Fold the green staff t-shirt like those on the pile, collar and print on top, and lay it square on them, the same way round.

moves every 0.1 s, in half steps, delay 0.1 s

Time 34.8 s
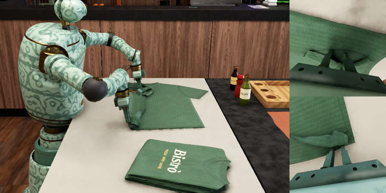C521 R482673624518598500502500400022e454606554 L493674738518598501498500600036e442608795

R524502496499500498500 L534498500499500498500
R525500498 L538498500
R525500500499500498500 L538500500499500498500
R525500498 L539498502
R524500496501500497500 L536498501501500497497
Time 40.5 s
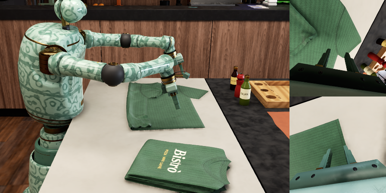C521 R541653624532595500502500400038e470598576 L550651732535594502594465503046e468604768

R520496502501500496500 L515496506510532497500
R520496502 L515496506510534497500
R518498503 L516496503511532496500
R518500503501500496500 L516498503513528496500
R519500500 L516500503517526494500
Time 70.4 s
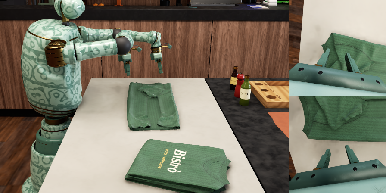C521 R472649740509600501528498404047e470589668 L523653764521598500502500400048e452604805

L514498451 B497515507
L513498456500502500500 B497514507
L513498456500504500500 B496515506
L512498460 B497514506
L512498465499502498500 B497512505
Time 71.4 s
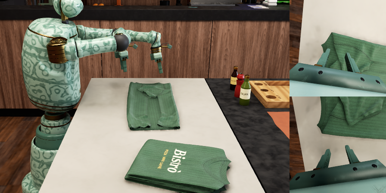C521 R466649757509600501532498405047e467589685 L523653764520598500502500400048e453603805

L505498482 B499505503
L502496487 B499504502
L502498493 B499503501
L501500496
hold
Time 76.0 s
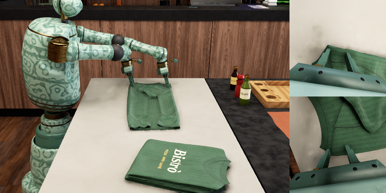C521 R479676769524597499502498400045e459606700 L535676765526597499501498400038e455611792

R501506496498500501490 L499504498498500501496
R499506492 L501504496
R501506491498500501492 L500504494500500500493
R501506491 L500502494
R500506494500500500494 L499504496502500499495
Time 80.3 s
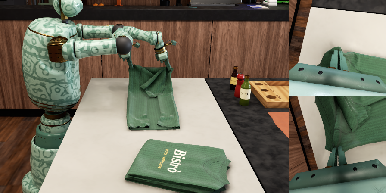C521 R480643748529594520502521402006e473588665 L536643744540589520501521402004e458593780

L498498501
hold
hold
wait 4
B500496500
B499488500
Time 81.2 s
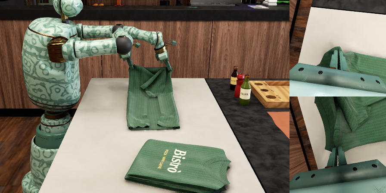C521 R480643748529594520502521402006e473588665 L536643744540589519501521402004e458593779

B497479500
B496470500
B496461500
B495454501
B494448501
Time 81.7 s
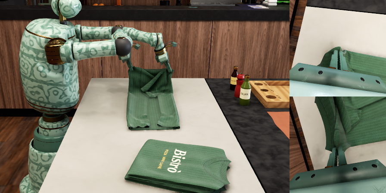C521 R480643734529594520502520402006e473588648 L536643730541589519501521402004e458593763

B494443500
B494440500
B493438500
B493437500
B493440500
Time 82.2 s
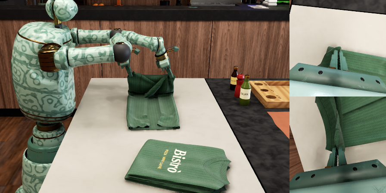C521 R480643703529594520502521402006e473588617 L537643699540589520501521402004e459593731

B493442501
B494446501
B495451500
B495458500
B496465500
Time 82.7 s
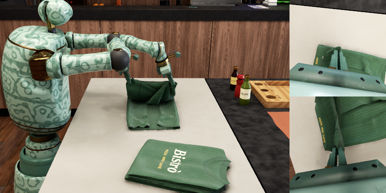C521 R481643674529594520502521402006e474588590 L537643671540589520501521402004e459593704

B497474500
B498483500
hold
hold
hold
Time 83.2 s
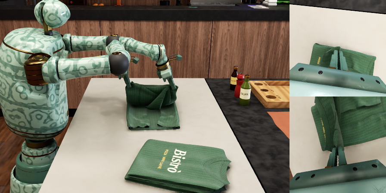C521 R481643665529593521502521402006e474588582 L537643661540589520502521402004e459593697

hold
hold
hold
hold
hold
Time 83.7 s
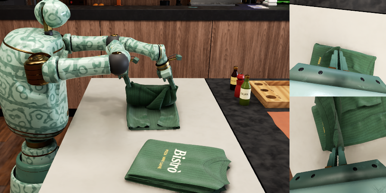C521 R481643665529594520502521402006e474588582 L537643661540589520502521402004e459593697

hold
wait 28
R497498503 L497498503
R496498508 L497498509 B501498498
R494498515500498500500 L493498517500498500500 B501495496
R492500520 L491500524 B502493495
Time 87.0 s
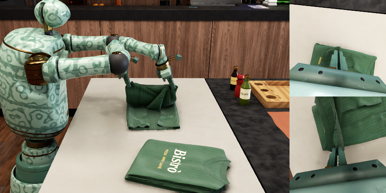C521 R481643666529594520502520402006e474588582 L537643662541589519501521402004e460593698

R487500525500498500500 L489498531500498500500 B502491494
R485498532500496500500 L488498540500496500500 B503490492
R485498537 L485498545 B503488491
R481498540502496499500 L484498547500496500500 B504486490
R481500544502496499500 L481500552500496500500 B504485490
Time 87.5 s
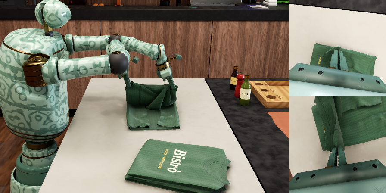C521 R481643665529594520502520402006e473588582 L537643662541589519501520402004e462592701

R479498547502496499500 L482500554500496500500 B504485489
R480498549500496500500 L481500557501496502500 B504484488
R479498547500494500500 L481498557501494502500 B505484488
R481498544 L480498555 B505485489
R479500547500496500500 L482498554502496499500 B504485489
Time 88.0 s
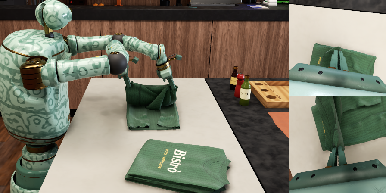C521 R481643665529594520502520402006e472588582 L537643661540589519502520402004e465592704

R481500544500496500500 L483498550500496500500e483492544 B503486490
R483498537502496499500 L483498544500496500500 B503487491
R485498530502496499500 L487498538500496500500 B503489492
R488498527 L490500535 B503491493
R490498522 L492498526500498500500 B502493495
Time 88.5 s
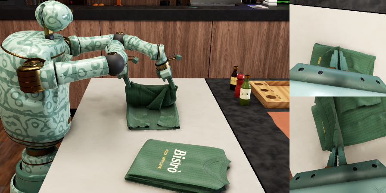C521 R480643665529594520502520402006e469589581 L537643661541589519502521402004e466591704

R493498517500498500500 L491498518 B502495496
R494498508 L495498510 B501497498
hold
hold
hold
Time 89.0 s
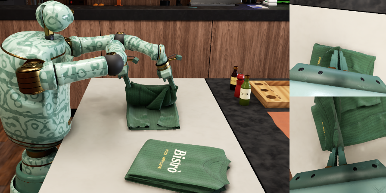C521 R481643665529594520502520402006e469589581 L537643661540589519501521402004e466591704

hold
hold
hold
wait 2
R499500490504500501500 L499498490504500501500
R500500479509500501500 L500500479508500499500
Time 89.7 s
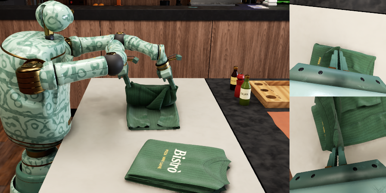C521 R480643664529593521502521402006e469589580 L537643661540589520501521402004e466591703

R500500473511500503500 L500500473510500499500
R500502473509500503500 L500500473510500499500
R498504475509500501500 L500502475511500501500
R498504475509498501500 L501504477511500501500
R500504475509500503500 L500506475510500499500
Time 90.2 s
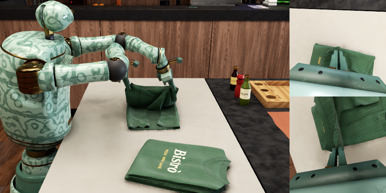C521 R481644658527592529502530405006e473593569 L537644654540587528501530405004e470590695

R501506477509500503500 L498506475508500499500
R499506477511500501500 L499506477508498499500
R499508477511500501500 L499506477511498501500
R499508477509500501500 L501506477511500501500
R499508477509500503500 L500508475510502499500
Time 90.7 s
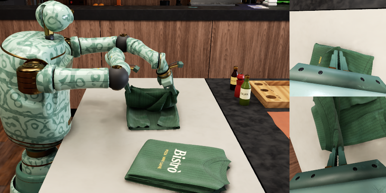C521 R481646651526589537501538408006e475598559 L538646648540584536502538408004e472591686

R499508477511498503500 L499508477510500499500
R499510477511498501500 L499510477510500499500
R499512477511500501500 L501510479512500498500
R500514479513500500500 L500514479513500500500
R500518479513500500500 L500516479513502500500
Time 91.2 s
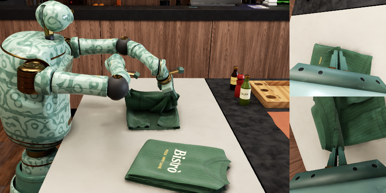C521 R481649646525585546502547412006e475604548 L538649642540580544502547412004e474593676

R500518479511500501500 L499518477512502498500
R500520479511500503500 L500520479512500498500
R500520479513498502500 L500520481510500499500
R498522480513498500500 L500520481510502499500
R498522482511500501500 L500522481510502499500
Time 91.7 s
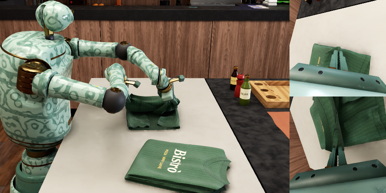C521 R481655640523580555502557418006e473613538 L538655637541575552502556417004e474597666

R499514490 L498512488508500499500
hold
hold
L500500500
hold
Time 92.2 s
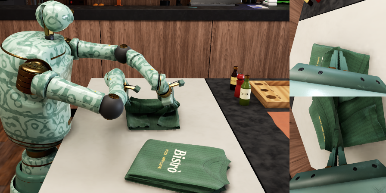C521 R481657639523579557501558419006e471616535 L538656636541573554502559419004e474599662

hold
L498498501
hold
hold
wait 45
R498508488504500501500 L499508490502500499500
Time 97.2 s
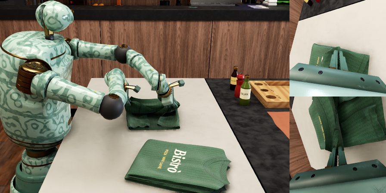C521 R481657639523579557501558419006e472616535 L538656636541573554502559419004e474599662

R499516477506498500500 L500516479506500500500
R499520471509498501500 L501520470508500499500
R500518475509500501500 L501518472508500499500
R499518477507500502500 L499518477506500500500
R500516479506498500500 L500516479506502500500
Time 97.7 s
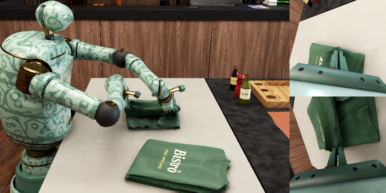C521 R481661634522575562501563423006e467622526 L538661630541570558502563422004e471604651

R500514479506498500500 L500514481508502499500
R500512481507500502500 L501512483508500499500
R499510485509500501500 L499510485508500499500
R498508488509498501500 L498508488506500500500
R498506492507498502500 L499504490506502500500
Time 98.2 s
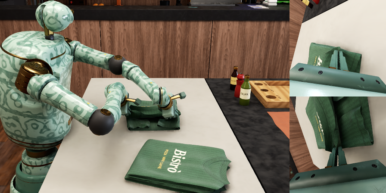C521 R481664629521571567501568427006e463626519 L539665626541566563501568427004e467609640

R500504494507500502505 L500500494506500500510
L499500496504500499507
R499500496502500499512e500494494 L499500496502500499509
Re503492497 L499498498
hold
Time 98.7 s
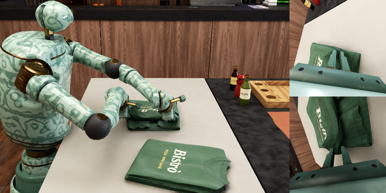C521 R481665628520569570501571429023e462626517 L539665624541564565502571429022e464611635

hold
hold
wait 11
R499498498
hold
hold
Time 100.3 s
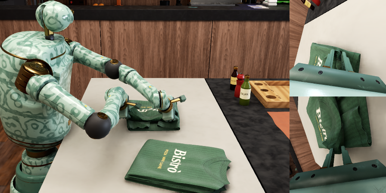C521 R481665627520569570501571429023e462626517 L539665624541564565501571429022e464611636

hold
hold
R498500501
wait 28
R498498501500500500511 L498500501500500500512
hold
L499498498
R500500500 L499498498
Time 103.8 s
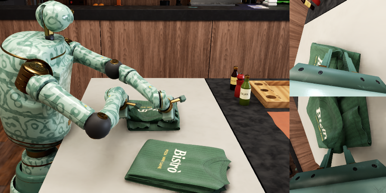C521 R481665627520569570501571429034e462626517 L539665624541564565501571429034e464611635

hold
hold
hold
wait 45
R498484488490498501497 L498484494489500499495
R498470475479498500494 L498470488481500500500
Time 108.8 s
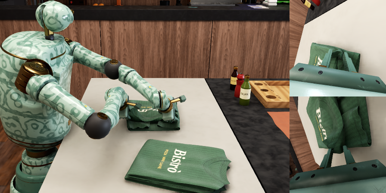C521 R481665626519571568501569428033e462625517 L538664623541566563501569428030e465609637

R500466475475498500500 L496464489477498501497
R500470481475500502500 L495470491475498502496
R502474487475500502500 L494474496475498502500e520462555
R502478493475498502496 L494478502475498502500
R500484500475498502500 L493484504476498504500
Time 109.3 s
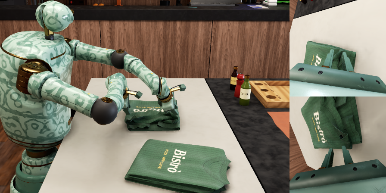C521 R482657622518584551501552414024e469611521 L537657622540578548502552415025e471600651

R502488506475500502500 L494490506475498506496
R502490512475500502500 L494494513475498508500
R502490518475500502496 L490494522476498510500
R502490527477498501500 L489494531476498510500
R504490532477498501500 L488494535476498510497
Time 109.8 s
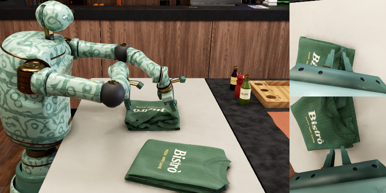C521 R482654625516593532501532405020e474600535 L535655626533589530501532405021e474597667

R507494540475500502500 L488496542476498510500
R505494547475500502496 L486496549476496510497
R505494553475500502500 L486498555475496508500
R504496558475498502500 L486498559475498508500
R506498565475498502500 L485498564476498510500
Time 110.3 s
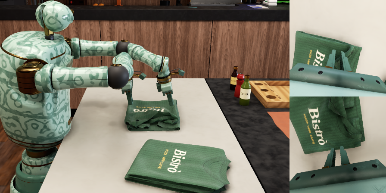C521 R484653638514598510502510401016e475592560 L532654639526596511501511401015e472598688

R506498563479500500500 L485498564478498509500
R502498544487500500500 L488498542485498507500
R499498515496500499497 L494498515494500502497
R501498497 L499498498500500500497
hold
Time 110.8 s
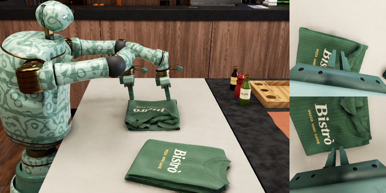C521 R485653646514599500502500400013e471589575 L530654647521598500502500400012e468600699

hold
hold
hold
hold
hold
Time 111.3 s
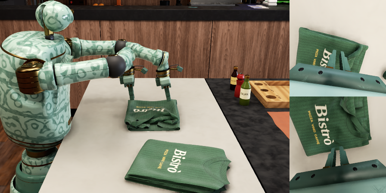C521 R485653647514599500502500400013e471589575 L530654647521598500502500400012e468600699

R492506494499500498503 L493520498498500501500
R484512488501500496500 L486540496497500503500
R482516483501500496500 L483552493497500503500
R484514482501500496500 L485548492496500501500
R486512482501500496500 L486542490496500501500e498518501
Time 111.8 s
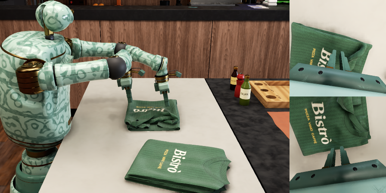C521 R482656643517599501502500400016e472590572 L528663646520598498502498400012e467605700

R486510482501500496504 L490534489497500503500
R489508480499500496500 L492526488497500503500
R491504478499500496500 L494518487496500501500
R493500477 L497508484
R494500477499500498503 L498502482
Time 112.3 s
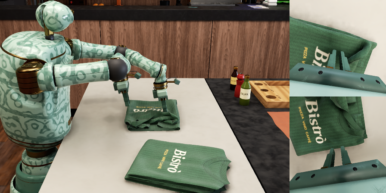C521 R480658638521598500502500400020e474590567 L526670643518598495502495400012e467608699

R496500476 L500502479499500498500
R498498473 L501502477
R497498472 L501500472
R496498470500500500504 L501498472499500498500
R497500472 L500498468
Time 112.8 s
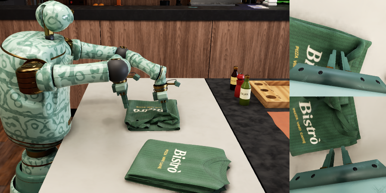C521 R479658631521598500502500400027e475589560 L526670637519598495502494400012e469609694

R497500472 L502500468499500498500
R496500470 L502500468499500498500
R498498469500500500503 L502500468
R499498471 L500500468499500498500
R497500472 L501500470499500496500
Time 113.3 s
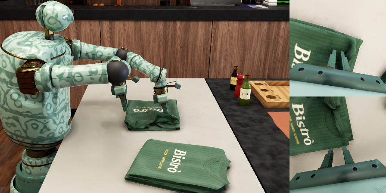C521 R479658624521598501502500400030e476589553 L527671628520598494502494400012e471609688

R499500471 L501500470
R498498469500500500503 L502500468
R498498469 L502500466
R500498466 L502500466
R500498466 L503498465
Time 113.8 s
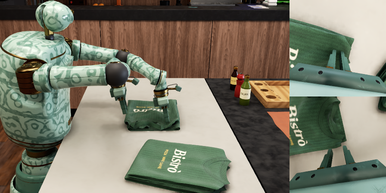C521 R479658616521598501502500400033e475588545 L528671620521597494502493400012e472610680

R498498467500500500503 L503498463499500498500
R498496469 L502500466
R499496471 L501502470
R498496475 L501500472
R499496477498502501504 L503498476
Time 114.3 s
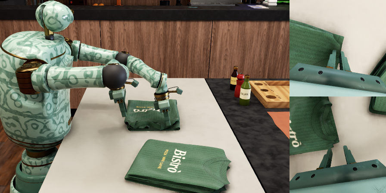C521 R478657608521598501502501400036e475588537 L528671611522597494502493400012e472610672

R499496484 L503498482499500498500
R499496490500500500500 L502498487499500498503
R499496496 L502492493501500497500
R499496498500500500503 L503484495503500497504
R500496500 L503472497
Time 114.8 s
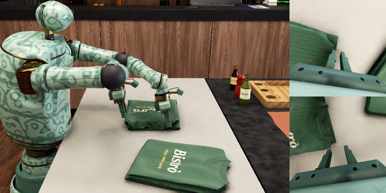C521 R478656605521598501502500400043e474587534 L529670608524597495502494400018e473609669

R500496500 L503462497504500499500
R498494501 L503454497
R498494501 L501452497504500499500e504466494
L500468500
L501486502502500499503
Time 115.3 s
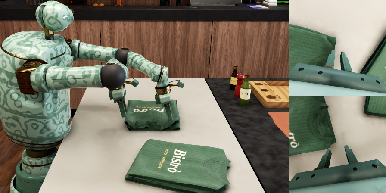C521 R479655605521598500501500400043e474586535 L530660608525597497502497400018e474603667

hold
hold
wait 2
B500503500
B500511500
B500523501
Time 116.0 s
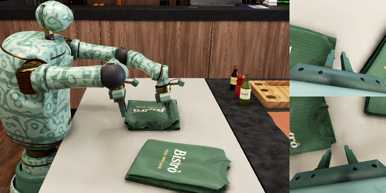C521 R479655606520598501502500400043e474586536 L530660608525597498502497400021e474603669

B500535501
B500546501
B500555501
B500560502
B500561502
